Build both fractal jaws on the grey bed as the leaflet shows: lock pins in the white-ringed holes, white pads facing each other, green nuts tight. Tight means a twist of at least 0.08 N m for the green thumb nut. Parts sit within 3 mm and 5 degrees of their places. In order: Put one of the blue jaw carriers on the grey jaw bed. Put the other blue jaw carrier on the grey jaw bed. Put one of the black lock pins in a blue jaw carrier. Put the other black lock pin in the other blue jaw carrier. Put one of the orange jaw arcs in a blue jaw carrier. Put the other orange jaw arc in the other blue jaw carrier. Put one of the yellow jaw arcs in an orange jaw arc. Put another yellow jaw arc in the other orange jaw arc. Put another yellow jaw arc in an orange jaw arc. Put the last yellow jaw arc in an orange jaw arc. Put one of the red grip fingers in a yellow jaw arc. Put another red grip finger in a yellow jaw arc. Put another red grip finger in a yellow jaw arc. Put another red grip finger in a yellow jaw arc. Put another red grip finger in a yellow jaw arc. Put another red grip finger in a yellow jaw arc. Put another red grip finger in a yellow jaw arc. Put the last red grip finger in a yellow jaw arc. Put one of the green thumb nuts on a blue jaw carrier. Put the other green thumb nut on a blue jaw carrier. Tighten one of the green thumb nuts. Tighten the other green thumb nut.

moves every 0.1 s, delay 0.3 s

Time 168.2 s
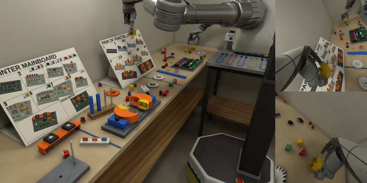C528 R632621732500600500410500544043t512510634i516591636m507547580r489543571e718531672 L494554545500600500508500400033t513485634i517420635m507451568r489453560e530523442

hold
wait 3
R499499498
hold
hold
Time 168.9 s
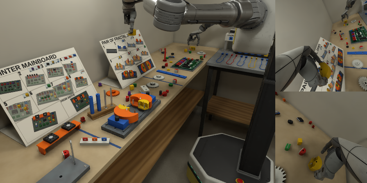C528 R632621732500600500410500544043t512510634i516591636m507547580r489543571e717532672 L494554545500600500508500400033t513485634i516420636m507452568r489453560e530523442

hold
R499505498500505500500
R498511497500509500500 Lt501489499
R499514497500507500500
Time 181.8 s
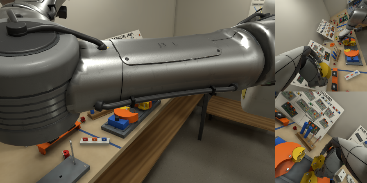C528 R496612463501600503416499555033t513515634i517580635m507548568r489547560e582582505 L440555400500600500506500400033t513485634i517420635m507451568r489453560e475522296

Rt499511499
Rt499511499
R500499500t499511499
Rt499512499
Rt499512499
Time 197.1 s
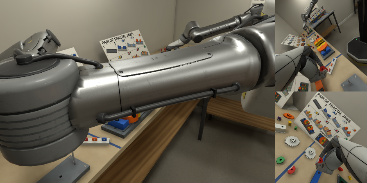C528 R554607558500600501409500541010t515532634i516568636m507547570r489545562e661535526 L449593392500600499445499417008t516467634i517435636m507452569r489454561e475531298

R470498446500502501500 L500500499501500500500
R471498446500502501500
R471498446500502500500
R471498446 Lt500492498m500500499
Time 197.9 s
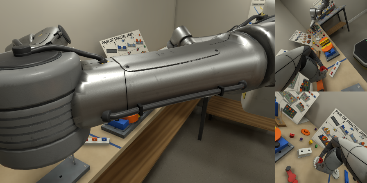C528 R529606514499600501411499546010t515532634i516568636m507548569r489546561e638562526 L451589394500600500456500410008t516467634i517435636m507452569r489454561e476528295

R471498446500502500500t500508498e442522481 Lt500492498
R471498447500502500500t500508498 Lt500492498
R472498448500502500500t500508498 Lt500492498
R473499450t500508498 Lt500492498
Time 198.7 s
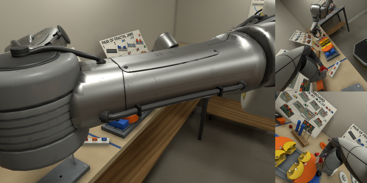C528 R504605470499600501414499551010t515532634i516568636m507548569r489546561e593581510 L451589394500600500456501410008t516467634i517435636m507452568r489454561e476528295

R499510495t500508498 Lt500492498
R501509499t500508498 Lt500492498
R501506500t500508498 Lt500492498
R501503500t500508498 Lt500492498
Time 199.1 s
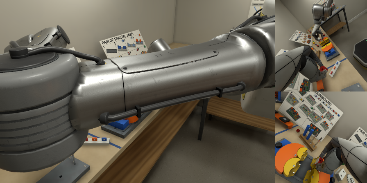C528 R498609459499600501415499553010t515532634i516568636m507548569r489546561e583584503 L451589394500600501456501410008t516467634i517435636m507452568r489454561e476528295

R501502500t500508498 Lt500492498
Rt500508498 Lt500492498
Rt500508498 Lt500492498
Rt500508498 Lt500492498
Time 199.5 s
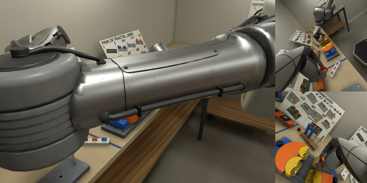C528 R498612458499600501415499553010t515532634i516568636m507548569r489546561e584586502 L451589394500600501456501410008t516467634i517435636m507452568r489454561e476528295

Rt500508498 Lt500492498
Rt500508498 Lt500492498
Rt500508498 Lt500492498
R502499501t500508498 L502499501t500492498
R502499502t500508498 Lt500492498
Rt500508498 L502499501t500492498
R502500501500501500500t500508498 Lt500492498
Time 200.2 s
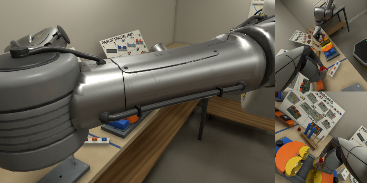C528 R498612458499600501415499553010t515532634i516568636m507548569r489546561e584586502 L451589394500600501456501410008t516467634i517435636m507452568r489454561e476528295

Rt500508498 Lt500492498
Rt500508498 Lt500492498
R500499500t500508498 Lt500492498
R500500499t500508498 Lt500492498
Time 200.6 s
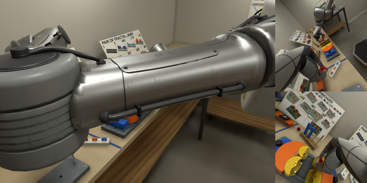C528 R498613459499600501415499553010t515532634i516568636m507548569r489546561e584586502 L451590394500600500456501410008t516467634i517435636m507452568r489454561e476528295

R500501499t500508498 Lt500492498
R500502500t499508498 Lt500492498
Rt499508498 Lt500492498
R501500500t499508498 Lt500492498
Rt499508498 Lt500492498
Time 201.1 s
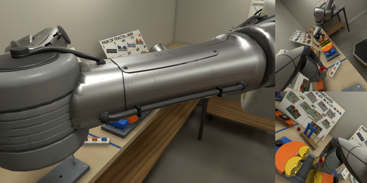C528 R497613459499600501415499553010t515532634i516568636m507548569r489546561e584586502 L451590394500600501456501410008t516467634i517435636m507452568r489454561e476528295

Rt499508498 Lt500492498
Rt499508498 Lt500492498
Rt499508498 Lt499492498
R501500500t499508498 Lt499492498
R501501499t499508498 Lt499492498
R501502499t499508498 Lt499492498
R501503500t499508498 Lt499492498
R501504501t499508498 Lt499492498
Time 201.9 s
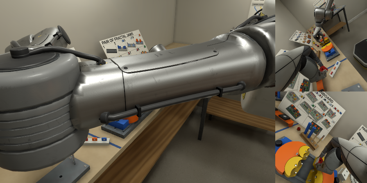C528 R497614459499600501415499553010t515532634i516568636m507548569r489546561e584586502 L451590394500600501456501410008t516467634i517435636m507452568r489454561e476528295

R502503501t499508498 Lt499492498
R502501500t499508498 Lt499492498
Rt499508498 Lt499492498
Rt499508498 Lt499492498
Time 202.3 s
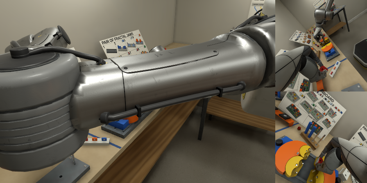C528 R497615458499600501415499553010t515532634i516568636m507548569r489546561e584587501 L451590394500600501456501410008t516467634i517435636m507452568r489454561e476528295

Rt499508498 Lt499492498
Rt500504499i501496499 Lt499492498
Rt500501500i500499500 Lt499492498
Rt500499500i500501500 Lt499492498
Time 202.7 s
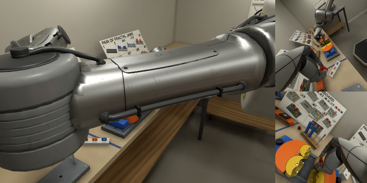C528 R497616458499600501415499553010t515532634i516568636m507548569r489546561e585587501 L451590394500600501456501410008t516467634i517435636m507452568r489454561e476528295

Lt499492498
Rt500499500i500501500 Lt499492498
Rt500499500i500501500 Lt499492498
Rt499495500i499505500m500500501 Lt499492498
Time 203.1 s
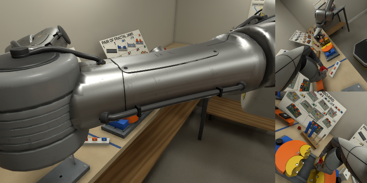C528 R497616458499600501415499553012t515530634i516570636m507548569r489546561e585587501 L451590394500600501456501410008t516467634i517435636m507452568r489454561e476528295

Rt499494500i500507500m500499505r500498505 Lt499492498
Rt499496500i500505500r500497507 Lt499492498
Rt500499500m499500507r500498507 Lt499492498
Rm499500506r500499505 Lt499492498
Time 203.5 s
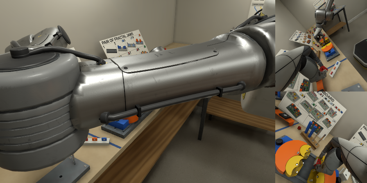C528 R497616458499600501415499553017t515527634i516573636m507548569r489546561e585587501 L451590394500600501456501410008t516467634i517435636m507452568r489454561e476528295

Rm500500502r500500503 Lt499492498
R501498501m500500502r500500502 Lt499492498
R501497501m500500502 Lt499492498
R501492500 Lt499492498
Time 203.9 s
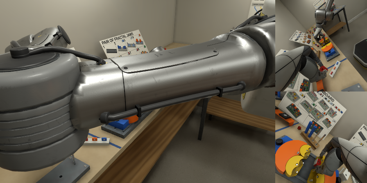C528 R497616458499600501415499553021t514525634i516577636m507547578r489543570e585587501 L451590394500600501456501410008t516467634i517435636m507452568r489454561e476528295

R501486500m500500502 Lt499492498
R505478504500498500500 Lt499492498
R510472511500494500500e504483517 Lt499492498
R519475524500489500500e523479529 Lt499492498
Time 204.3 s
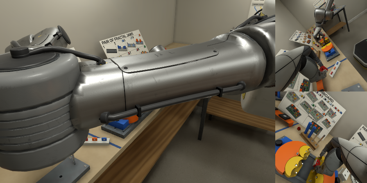C528 R497614458499600501415499553021t514525634i516577636m507547579r489543571e584587501 L451590394500600500456501410008t516467634i517435636m507452568r489454561e476528295

R529488538500483500500e548478538 L502498501t499492498
R536498547500479500500e567476541 Lt499492498
R538502550500478500500e574470538 Lt499492498
R538503550499477500500 Lt499492498
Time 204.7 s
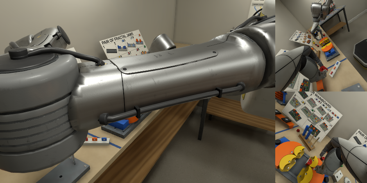C528 R502604465499600501410498543021t514525634i516577636m507547580r489543571e588581508 L451590394501600501456501410008t516467634i517435636m507452568r489454561e476528295

R538503549499477500500 Lt499492498
R538503549499478499500 Lt499492498
R538503549499478499500 Lt499492498
R537504550499477500500 Lt499492498
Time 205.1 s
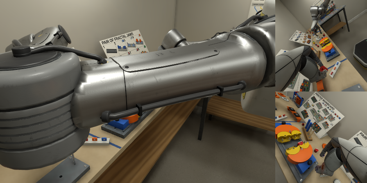C528 R517605485499600501401499512021t514525634i516577636m507547580r489543571e617569524 L451589394500600501456501410008t516467634i517435636m507452568r489454561e476528295

R538504550499477500500 Lt499492498
R538503551500478500500 Lt499492498
R537502551500478500500 Lt499492498
R537503550500478499500 Lt499492498
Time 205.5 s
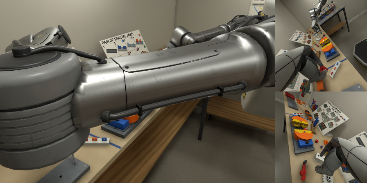C528 R532607505500600500402500479021t514525634i516577636m507547580r489543571e641548530 L451589394500600501456501410008t516467634i517435636m507452568r489454561e476529295

R537502549500478499500 Lt499492498
R535506546499478499500 Lt499492498
R532512542499480499500 Lt499492498
R525519532499485499500 Lt499492498
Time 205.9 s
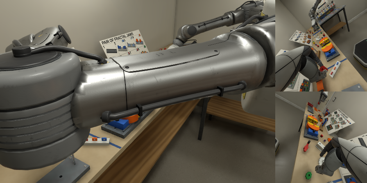C528 R548609526500600501414500449021t514525634i516577636m507547580r489543571e650531530 L451589394500600500456501410008t516467634i517435636m507452568r489454561e476529295

R516523519500491499500 Lt499492498
R508522508500496499500 Lt499492498
R503517502 Lt499492498
R501511500 Lt499492498
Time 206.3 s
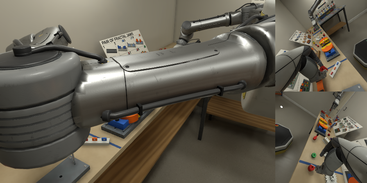C528 R559614542499600500429499430021t514525634i516577636m507547580r489543571e650534529 L451589394500600500456500410008t516467634i517435636m507452568r489454561e476529295

R501507499 Lt499492498
R501504499 Lt499492498
R501502499501499500500 Lt499492498
R501501499 Lt499492498
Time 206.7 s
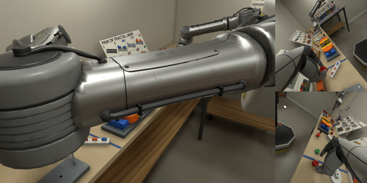C528 R560621543500600499430499428021t514525634i516577636m507547580r489543571e649539529 L451589394500600500456500410008t516467634i517435636m507452568r489454561e476528295

Lt499492498
Lt499492498
Lt499492498
Lt499492498
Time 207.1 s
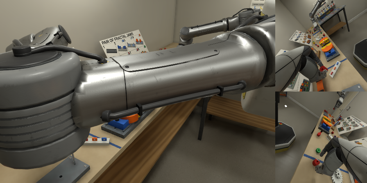C528 R560623543500600500431500428021t514525634i516577636m507547580r489543571e648540529 L451589394500600500456500410008t516467634i517435636m507452568r489454561e476528295

Lt499492498
R500499499 Lt499492498
R500499498 Lt499492498
Lt499492498
Lt499492498
Lt499492498
Lt499492498
R500500499 Lt499492498
R499506498500499500500 Lt499492498
R499512498500497500500 Lt499492498
R500514499 Lt498492498
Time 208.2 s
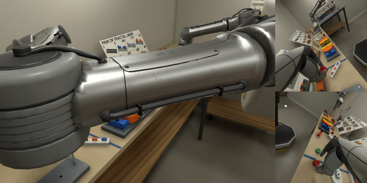C528 R560623543500600500431500428021t514525634i516577636m507547580r489543571e648540529 L451589394500600500456500410008t516467634i517435636m507452568r489454561e476529295

R500512500t501502500i500497500 Lt498492498
R500508499t501506500i500493500 Lt498492498
R501503499 Lt498492498
R501500499t501505500i500493500 Lt498492498
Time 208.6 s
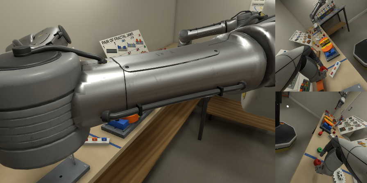C528 R560627543500600500433500426021t514525634i516577636m507547580r489543571e647543529 L451589394500600500456500410008t516467634i517435636m507452568r489454561e476529295

Rt501504500i501493500 Lt498492498
Rt501504500i501493500 Lt498492498
Rt500502500 Lt498492498
Rt500504499i500494498m500500499 Lt498492498
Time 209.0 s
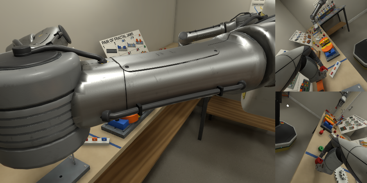C528 R560629543500600500433500426011t515531634i516570636m507547580r489543571e646545529 L451589394500600500456500410008t516467634i517435636m507452568r489454561e476528295

Rt501509497i501491496m500500497r500500497 Lt498492498
Rt501509497i501492497m500500496 Lt498492498
Rt501511498i501491498r500500497 Lt498492498
R501496499t501509498m500500497r500500497 Lt498492498
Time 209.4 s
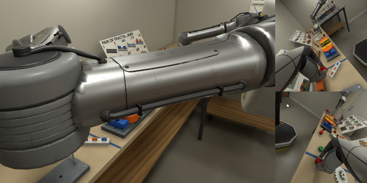C528 R559629543500600500433500426008t515531635i517565636m507547580r489543571e646545529 L451589394500600500456501410008t516467634i517435636m507452568r489454561e476528295

R501491499t501509498m500500497r500500497 Lt498492498
R501477499 Lt498492498
R500463498t501509498m500500497r500501497 Lt498492498
R497455495e503475502 Lt498492498
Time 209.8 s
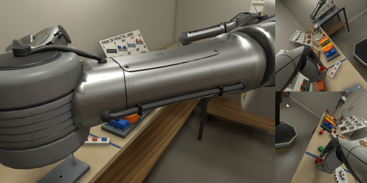C528 R560629543500600500433500426007t516533634i517565636m507547576r489543567e646545529 L451589394500600500456500410008t516467634i517435636m507452568r489454561e476529295

R493456488t501509498m500500497r500501497 Lt498492498
R484468474499498500500 Lt498492498
R475482460499497500500t501509498m500501497r500501498 Lt498492498
R470493452499497500500 Lt498492498
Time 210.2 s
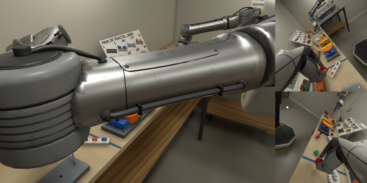C528 R559616542500600500433500426008t516532634i517565636m507547573r489544564e649537530 L451589394500600500456500410008t516467634i517435636m507452568r489454561e476528295

R469496450500497500500 Lt498492498
R469497449500497501500e475510504 Lt498492498
R470497449500497501500 Lt498492498
R469497449499497501500 Lt498492498
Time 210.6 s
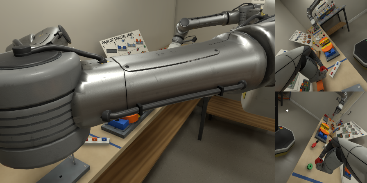C528 R550607528500600500435500424008t516532634i517565636m507548569r489545561e646535530 L451589394500600500456500410008t516467634i517435636m507452568r489454561e476528295

R469498449499497501500 Lt498492498
R469498449 Lt498492498
R469498449500498501500 Lt498492498
R470497449500497501500 Lt498492498
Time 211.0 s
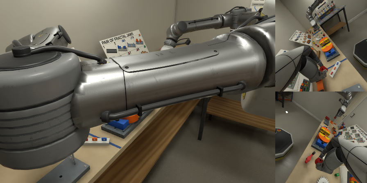C528 R537606507500600500439500421008t516532634i517565636m507548569r489546561e635539532 L451589394500600500456500410008t516467634i517435636m507452568r489454561e476529295

R469497449499497501500 Lt498492498
R469497450499497501500e453516491 Lt498492498
R470498451500497501500e453514489 Lt498492498
R472499454500497501500 Lt498492498
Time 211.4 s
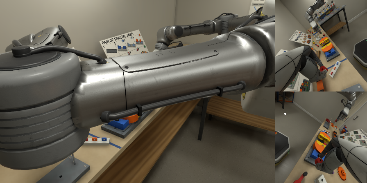C528 R523606486500600500442500419008t516532634i517565636m507548569r489546561e620547531 L451589394500600500456500410008t516467634i517435636m507452568r489454561e476528295

R475502458 Lt498492498
R482506469499498501500 Lt498492498
R489510480 Lt498492498
R495511490 Lt498492498
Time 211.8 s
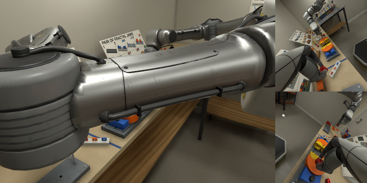C528 R510605465500600499445500416008t516532634i517565636m507548569r489546561e601553527 L451589394500600500456500410008t516467634i517435636m507452568r489454561e476528295

R499510495500500501500 Lt498492498
R501508499 Lt498492498
R501506500 Lt498492498
R501504501 Lt498492498
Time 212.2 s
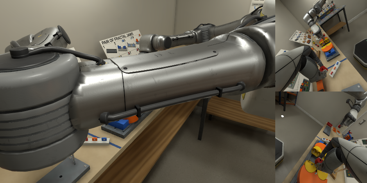C528 R504609455500600499447499415008t516532634i517565636m507548569r489546561e592558522 L451589394500600500456501410008t516467634i517435636m507452568r489454561e476528295

R501502500 Lt498492498
R502501500 Lt498492498
Rt501509498r500501500 Lt498492498
Rt501509498 Lt498492498
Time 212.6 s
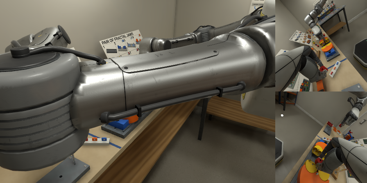C528 R504612455499600499447499415008t516532634i517565636m507548569r489546561e592560521 L451589394500600500456501410008t516467634i517435636m507452568r489454561e476528295

Rt501509498 Lt498492498
Rt501509498 Lt498492498
Rt501509498 Lt498492498
R501499501t501509498 Lt498492498
Rt500509498 Lt498492498
Rt500509498 Lt498492498
Rt500509498 Lt498492498
Rt500509498 Lt498492498
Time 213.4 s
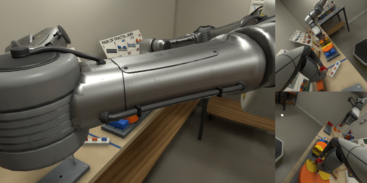C528 R504613455499600499447499415008t515532635i517565636m507548569r489546561e592560521 L451589394500600500456501410008t516467634i517435636m507452568r489454561e476528295

Rt500509498 Lt498492498
R501500500t500509498 Lt498492498
R500501499500499500500t500509498 Lt498492498
R500502498t500509498 Lt498492498
R500502498t500509498 Lt498492498
R501502499t500509498 Lt498492498
Rt500509498 Lt498492498
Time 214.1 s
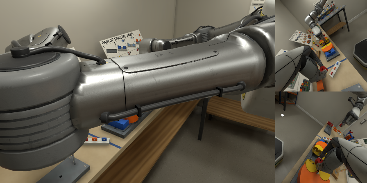C528 R504613455499600499447499415008t515532635i517565636m507548569r489546561e592561521 L451589394500600500456501410008t516467634i517435636m507452568r489454561e476528295

Rt500509498 Lt498492498
Rt500509498 Lt498492498
Rt500510498 Lt498492498
R501500500t500510498 Lt498492498
R501502500500499500500t500509497 Lt498492498
R501504500t500509497 Lt498492498
R501504500t500509498 Lt498492498
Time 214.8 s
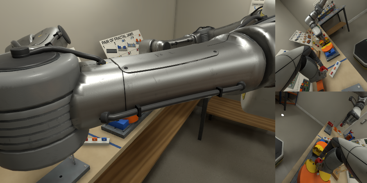C528 R504614455499600499448499415008t515532635i517565636m507548569r489546561e591561521 L451589394500600500456501410008t516467634i517435636m507452568r489454561e476528295

R501503500t500509498 Lt498492498
Rt500509498 Lt498492498
Rt500509498 Lt498492498
Rt500509498 Lt498492498
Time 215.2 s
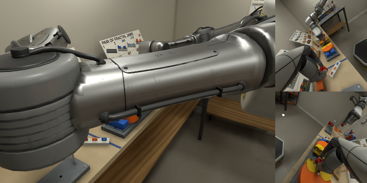C528 R504616455500600499449499414008t516532634i517565636m507548569r489546561e591562521 L451589394500600500456501410008t516467634i517435636m507452568r489454561e476528295

Rt500509498 Lt497492498
Rt500505499i501495499 Lt497492498
Rt500500499i500500501 Lt497492498
Rt500499500i500501500 Lt497491498
Lt497491498
Rt500499500i500501499 Lt497491498
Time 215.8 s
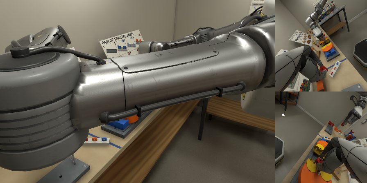C528 R504616455500600499448499414009t515532635i517565637m507548569r489546561e591562520 L451589394500600500456501410008t516468634i517435636m507452568r489454561e476528295

Rt500499500 Lt497492497
Rt499496500i499505500m500500501 Lt497492497
Rt499493500i499509500m500499505r500498505 Lt497492497
Rt499496499i499507499m500500505r500499506 Lt497492498
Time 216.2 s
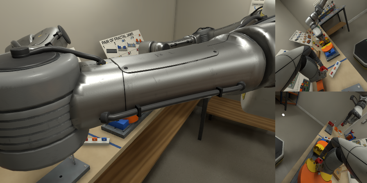C528 R504616455500600499448499414011t515530634i517567636m507548569r489546561e591562520 L451589394500600500456501410008t516467634i517435636m507452568r489454561e476528295

Rt500499500m500500503r500499506 Lt497492498
Rt500502500m500498504r500499505 Lt497492498
Rm499498505r500498504 Lt497491498
Rr500499503 Lt497491498
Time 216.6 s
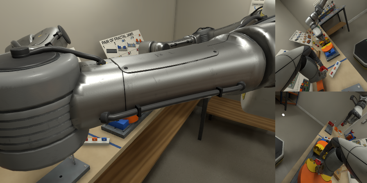C528 R504616455500600499448499414020t514525634i516574636m507548574r489545566e591562520 L451589394500600500456501410008t516468634i517435636m507452568r489454561e476528295

Ri500499500 Lt497491498
Rm500501502 L507501509t497492498
L517505526t497492498
R501498501 L525508540500501500500t497491498
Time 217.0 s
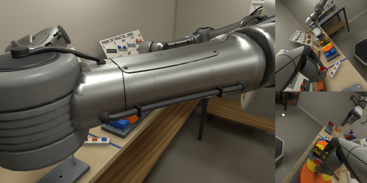C528 R504616455500600499448499414018t515526634i516575635m507546578r489543571e591562520 L451589394500600500456501410008t516467634i517435636m507452568r489454561e476528295

R501497501m500501501 L528509547t497491498e487511535
R502492501 L530509548500501500500t497491498
R502485500 L531509548501502500500t497492498
R503477502501501500500 L531509547t497492497
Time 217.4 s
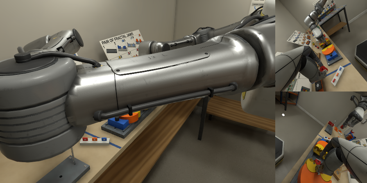C528 R504616455500600499448499414018t515526634i516575635m507546580r489543571e591562520 L458592406501600500455500411008t516468634i517435636m507452568r489454561e473531301

R507471505501503500500 L530510547t497492497
R515469513500509500500 L530510548501501501500t497491498
R525472524500515500500 L531510548t497492498e497513546
R533477532500520499500 L531509548501501500500t497492498e499510548
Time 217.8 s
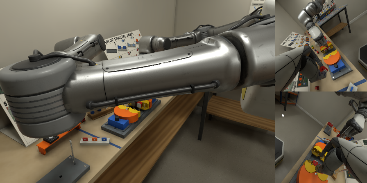C528 R504609455500600500447499415018t515526634i516575635m507547580r489543571e591559522 L470597426501600500453500412008t516468634i517435636m507452568r489454561e469537316

R536480535500522499500 L531509548501501500500t497491498e502513548
R536482536500523500500 L528510545501501500500t497491498e505516546
R536482535500523500500 L524512539t497492498e507515541
R532484531500520499500 L519514529t497492498e507513532
